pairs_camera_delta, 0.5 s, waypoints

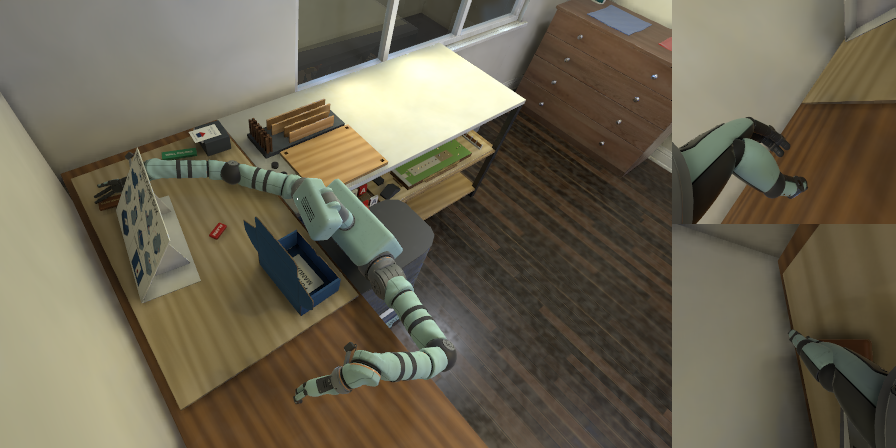R -849 -112 1440, -52 41 -75, -68 33 65, 24, tips 46 87 63, 23 121 81, 3 127 88. L -70 451 1061, -29 63 72, 92 -4 40, 40, tips 13 -13 105, 18 -66 105, 4 -65 105. Base. Camera 2050, 9 -61 -79

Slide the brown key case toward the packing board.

R: position x=+29 y=-11 z=+18 rotation rx=+5.7 ry=+2.1 rz=-1.8 grip=+4 thumb thumb_x=+1 thumb_y=+0 thumb_z=+0 index index_x=+0 index_y=+0 index_z=+0 middle middle_x=-6 middle_y=+8 middle_z=-10 | L: position x=-1 y=+0 z=+0 rotation rx=+0.0 ry=+0.1 rz=-0.1 grip=-1 thumb thumb_x=+0 thumb_y=+0 thumb_z=+0 index index_x=+0 index_y=+1 index_z=+0 middle middle_x=+0 middle_y=+0 middle_z=+0 | base forward=+0 left=+0 turn_left=+0.0
